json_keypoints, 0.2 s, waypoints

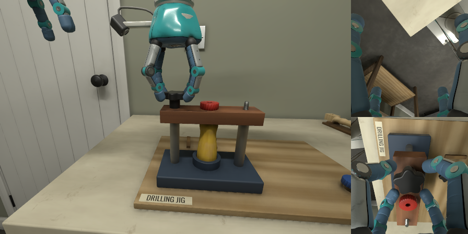R 447 -18 174, 0 -1 -100, 63 -77 1, 46, tips 0 -30 123, 30 0 123, 0 30 123, -29 0 123. L 407 196 270, 0 0 -100, 0 -100 0, 126, tips 0 73 123, 73 0 123, 0 -73 123, -73 0 123. Base. Camera 170 -5 215, 95 -5 -30, -5 -100 0
{"right": {"points": [446.9, -16.9, 293.9, 426.1, 7.9, 173.7, 468.2, -43.5, 174.1], "thumb": [0.0, -30.1, 122.9], "index": [29.9, 0.0, 122.8], "middle": [0.0, 29.8, 123.0], "ring": [-29.5, 0.0, 123.2]}, "left": {"points": [407.3, 196.1, 390.2, 407.1, 123.1, 270.2, 407.0, 269.2, 270.2], "thumb": [0.0, 72.7, 123.1], "index": [72.8, 0.0, 123.1], "middle": [0.0, -72.8, 123.1], "ring": [-72.8, 0.0, 123.1]}, "base": [0.0, 0.0, 0.000]}

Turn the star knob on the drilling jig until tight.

{"right": {"points": [446.6, -16.8, 293.1, 415.4, -5.7, 173.0, 477.5, -29.7, 173.1], "thumb": [0.0, -30.2, 123.2], "index": [30.8, 0.0, 122.7], "middle": [0.0, 30.2, 123.6], "ring": [-29.3, 0.0, 123.3]}, "left": {"points": [407.0, 196.1, 390.4, 407.0, 123.1, 270.4, 406.9, 269.2, 270.5]}, "base": [-0.3, 0.0, 0.000]}
